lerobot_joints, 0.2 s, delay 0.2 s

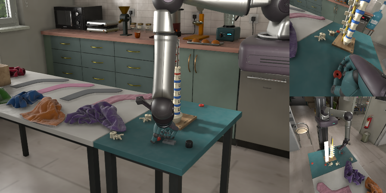R joints -25 86 10 91 96 -52 29, 443 93 -3, 35 -3 -94, -8 -100 0, 11, tips 18 27 106, 18 64 108, 6 44 68, -10 41 60, -21 40 55. Torso joints 792. Base. Camera -64 1127 561, 45 -83 -32, -88 -47 -1
{"j1.pos": -24.9, "j2.pos": 86.5, "j3.pos": 10.4, "j4.pos": 90.8, "j5.pos": 96.4, "j6.pos": -52.2, "j7.pos": 29.5, "grip.pos": 12, "thumb_x.pos": 17.5, "thumb_y.pos": 27.5, "thumb_z.pos": 105.8, "index_x.pos": 17.6, "index_y.pos": 64.2, "index_z.pos": 107.7, "middle_x.pos": 6.5, "middle_y.pos": 43.7, "middle_z.pos": 67.6, "ring_x.pos": -9.7, "ring_y.pos": 40.9, "ring_z.pos": 60.4, "little_x.pos": -21.3, "little_y.pos": 40.1, "little_z.pos": 54.8, "t1.pos": 792.3, "forward.pos": 0.0, "left.pos": 0.0, "turn_left.pos": 0.0}

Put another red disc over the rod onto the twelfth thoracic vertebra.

{"j1.pos": -24.0, "j2.pos": 79.7, "j3.pos": 10.7, "j4.pos": 98.0, "j5.pos": 96.3, "j6.pos": -52.5, "j7.pos": 30.2, "grip.pos": 10, "thumb_x.pos": 17.4, "thumb_y.pos": 28.3, "thumb_z.pos": 105.0, "index_x.pos": 18.0, "index_y.pos": 61.9, "index_z.pos": 106.6, "middle_x.pos": 6.5, "middle_y.pos": 43.7, "middle_z.pos": 67.8, "ring_x.pos": -9.8, "ring_y.pos": 41.2, "ring_z.pos": 60.2, "little_x.pos": -21.0, "little_y.pos": 40.1, "little_z.pos": 54.8, "t1.pos": 792.5, "forward.pos": -0.1, "left.pos": 0.0, "turn_left.pos": 0.0}
